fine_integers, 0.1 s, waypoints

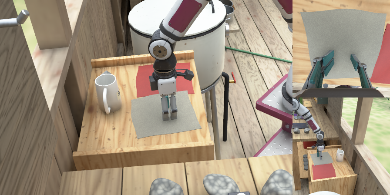R 627 -319 817, -2 -2 -100, -62 -78 3, 56. Camera 1288 338 1590, -52 -60 -61, -69 71 -10
62694,-31862,81736,29405,-10205,-171,5563

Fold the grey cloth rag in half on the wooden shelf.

62846,-31648,81440,29731,-10347,87,4830
